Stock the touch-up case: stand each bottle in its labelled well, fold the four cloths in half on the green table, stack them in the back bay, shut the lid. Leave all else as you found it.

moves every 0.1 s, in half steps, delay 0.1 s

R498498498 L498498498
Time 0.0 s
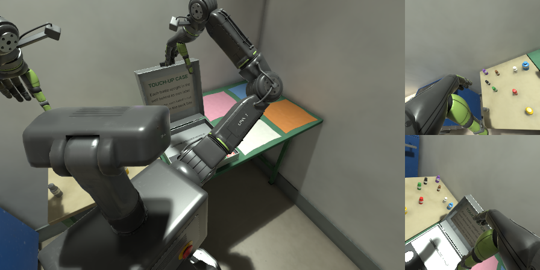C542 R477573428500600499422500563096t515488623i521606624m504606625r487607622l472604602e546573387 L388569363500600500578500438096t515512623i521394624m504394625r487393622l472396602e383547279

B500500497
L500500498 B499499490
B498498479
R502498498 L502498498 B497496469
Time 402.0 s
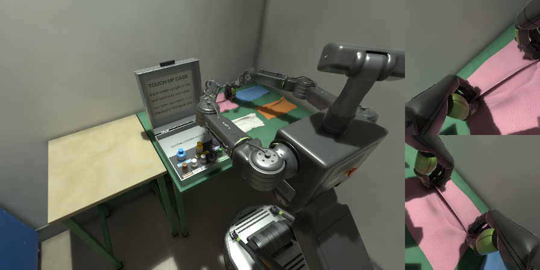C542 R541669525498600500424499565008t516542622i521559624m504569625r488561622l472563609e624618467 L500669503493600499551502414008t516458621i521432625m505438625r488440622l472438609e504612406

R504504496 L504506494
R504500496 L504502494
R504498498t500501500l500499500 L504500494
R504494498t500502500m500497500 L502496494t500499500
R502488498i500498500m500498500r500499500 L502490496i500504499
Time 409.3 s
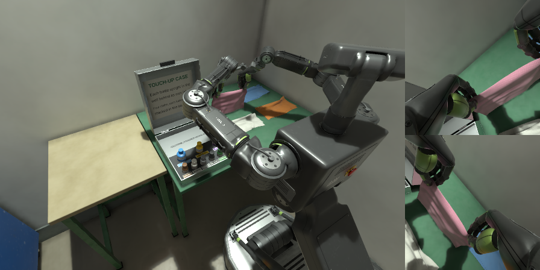C542 R557638504505600493424508565000t515544621i521557624m504561624r487557622l472559609e645602469 L516638481498599490551492414000t516455622i521441624m505442624r488444622l472442609e492594397

R489522515504500504500 L489522517504500504500
R487520517504500504500 L487518517506500504500
R485516519504500506500 L487516519506500504500
R486514521504500506500 L486514521506500504500
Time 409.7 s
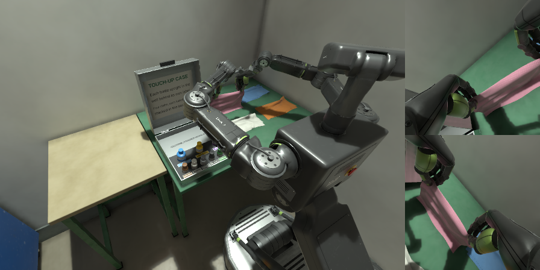C542 R554643508502600496424504565000t515544621i521557624m504561624r487557622l472559609e643605469 L513643485496600493551496414000t516455622i521441624m505442624r488444622l472442609e493596398

R486514523504500506500 L486514521506500504500
R486512521506500506500 L486514521508500503500
R485514519506500506500 L486516521508500503500
R487516519504500506500 L485516519506500504500
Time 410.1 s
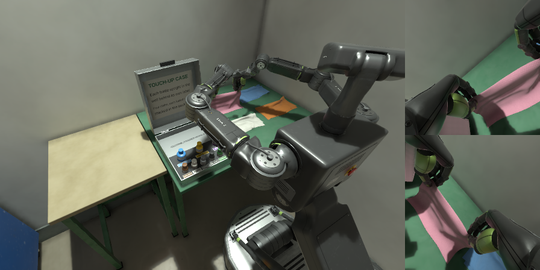C542 R551646514498600500424498564000t515544621i521557624m504561624r487557622l472559609e641608469 L510646491493600498551502414000t516455622i521441624m505442624r488444622l472442609e494599399

R488516521504500506500 L487516519506500504500
R488516521504500506500 L487518519506500504500
R487516519504500506500 L485520519506500504500
R487516519506500506500 L485518519506500504500
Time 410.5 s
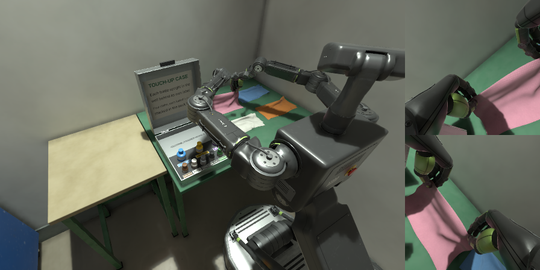C542 R548651519494600503424493564000t515544621i521557624m504561624r487557622l472559609e638611469 L507651496491600502551507414000t516455622i521441624m505442624r488444622l472442609e496602401

R487518519506502506500 L487518519506500504500
R487520517504500506500 L489520517506500504500
R489520517504500506500 L489522515508498503500
R489522515504500506500 L489522515508498503500
